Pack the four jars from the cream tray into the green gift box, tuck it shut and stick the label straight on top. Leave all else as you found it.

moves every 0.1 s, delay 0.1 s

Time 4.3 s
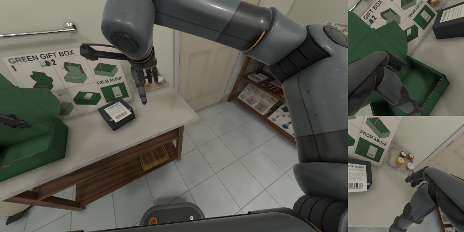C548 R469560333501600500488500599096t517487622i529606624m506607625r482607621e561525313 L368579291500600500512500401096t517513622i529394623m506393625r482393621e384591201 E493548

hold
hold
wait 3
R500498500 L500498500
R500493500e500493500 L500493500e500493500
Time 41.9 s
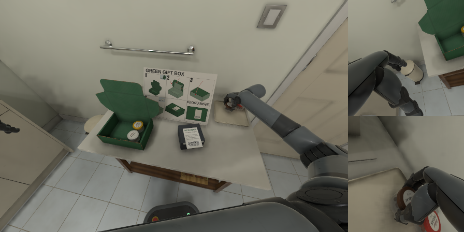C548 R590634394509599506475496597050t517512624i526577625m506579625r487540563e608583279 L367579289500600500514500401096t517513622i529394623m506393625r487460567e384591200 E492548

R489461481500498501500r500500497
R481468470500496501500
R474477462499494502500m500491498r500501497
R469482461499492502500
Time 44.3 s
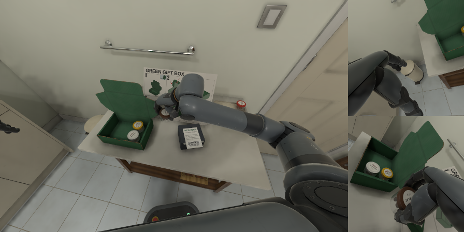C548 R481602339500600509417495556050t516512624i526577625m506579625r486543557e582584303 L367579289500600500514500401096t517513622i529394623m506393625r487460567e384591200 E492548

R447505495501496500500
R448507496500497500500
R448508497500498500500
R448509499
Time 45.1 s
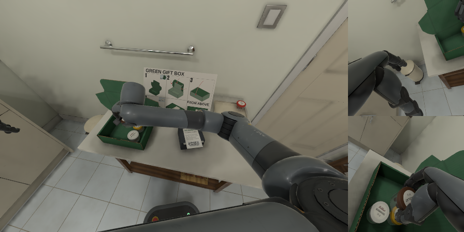C548 R435609337501600510413496550050t516512624i526577625m506579625r486543557e540583311 L367579289500600500514500401096t517513622i529394623m506393625r487460567e384591200 E492548

R453514501500502500500
R471509501
R491502501
hold
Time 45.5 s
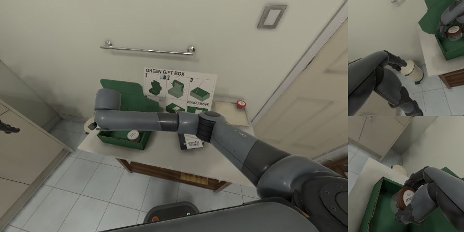C548 R419614337503599510414498551050t516512624i526577625m506579625r486543557e528581309 L367579289501600500514500401096t517513622i529394623m506393625r487460567e385591200 E492548

R503500502 L502499501
hold
L499500499
R500508500t502516498m500491499
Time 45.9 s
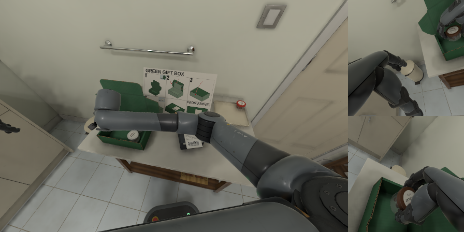C548 R419614337502599510414497551050t516512624i526577625m506579625r486543557e528582308 L367579289500600500514500401096t517513622i529394623m506393625r487460567e384591200 E492548

R501522499
R501532499e502511495
R500534501e502510495
R500532500e501511494
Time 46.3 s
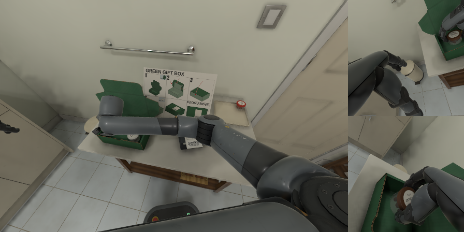C548 R419624337502599510414497551050t516512624i526577625m506579625r486543557e528586307 L367579289500600500514500401096t517513622i529394623m506393625r487460567e384591200 E492548

R500530499e500511494
R500524499
R500516500
R501509500t501509499i500496499m500496499
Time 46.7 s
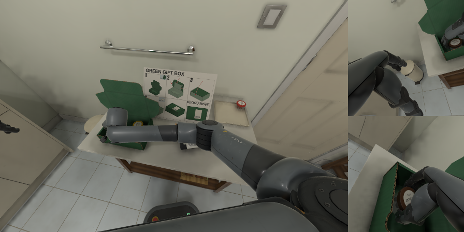C548 R419636337502599510414497551050t516511624i526577625m506579625r486543557e528589304 L367579289500600500514500401096t517513622i529394623m506393625r487460567e384591200 E492548

Rt499500500i500499500m500499500
Rt500499500i500501500m500501500
R500500500t500499500i500502500m500502500
Rt500499500i500503500m500502500
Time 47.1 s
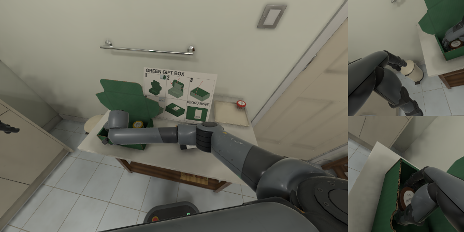C548 R419638337502599510414497551053t516509623i526578625m506580625r486543557e528590304 L367579289500600500514500401096t517513622i529394623m506393625r487460567e384591200 E492548

Rt500498500i500503500m500503500
Rt501494500i501509500m500508500r500498504
Rt501495500r500498506
Rt501498500m500504499r500498507
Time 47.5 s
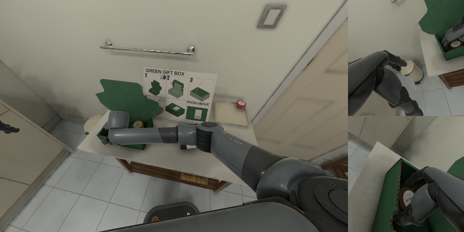C548 R419638337502599510414497551063t516505624i527585625m506586625r487542559e528590304 L367579289500600500514500401096t517513622i529394623m506393625r487460567e384591200 E492548

Rr500499505
R500491500t500501500r500499504
R500477500
R503464500t500495500i501505500m500505500
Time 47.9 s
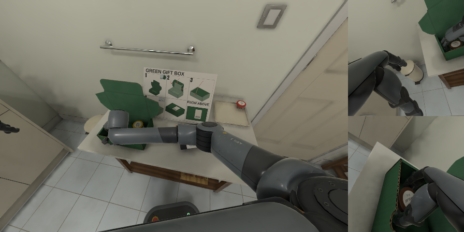C548 R419635337502599510414497551066t517505624i527588625m506588624r487540566e528588305 L367579289500600500514500401096t517513622i529394623m506393625r487460567e385591200 E492548

R509455499t500492500i501508500m500508500
R521457498500500501500
R536467497499499501500t500497500e535496511
R547477497498498501500e545500508
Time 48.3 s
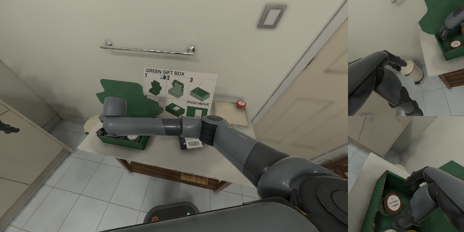C548 R426617336501599510414495551081t517498624i528595625m506595624r487540566e538585310 L367579289501600500514500401096t517513622i529394623m506393625r487460567e385591200 E492548

R550480497498498502500e548502504
R551482497498499502500e549502500 L501500501
R551483497498499501500 L500500500
R552485498497499500500
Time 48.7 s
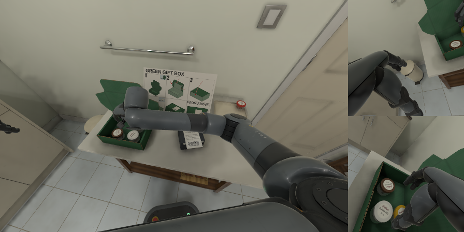C548 R447609335497600508413493549082t517497624i528596625m506596624r487540566e559586310 L367579289501600500514500401096t517513622i529394623m506393625r487460567e384591200 E492548

R553486500497500500500
R553487501498500501500
R553489502498500501500
R553490503498501500500
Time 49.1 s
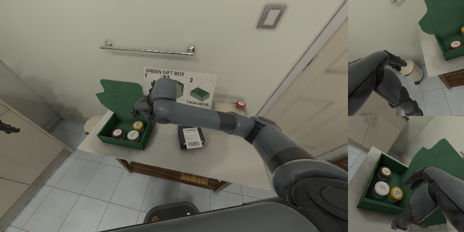C548 R470602335495600506413493548082t517497624i528596625m506596624r487540566e580585304 L367579289501600500514500401096t517513622i529394623m506393625r487460567e385591200 E492548

R553491505499502500500
R541494504
R520498502499501500500
hold
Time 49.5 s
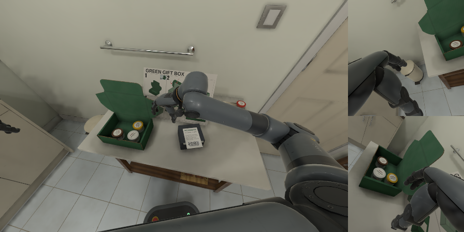C548 R489599336494600505414493550082t517497624i528596625m506596624r487540566e594583296 L367579289500600500514500401096t517513622i529394623m506393625r487460567e384591200 E492548

hold
hold
R523498504499501500500
R546496507499503500500
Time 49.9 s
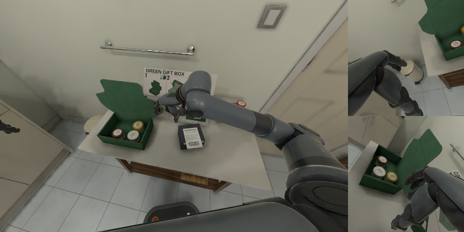C548 R490599336495600504414493551082t517498624i528596625m506596624r487540566e597582294 L367579289501600500514500401096t517513622i529394623m506393625r487460567e385591200 E492548

R556497509500504500500 L502499500
R555498510500504500500
R552500512499504500500e530480467
R550502514499505499500 L498500500
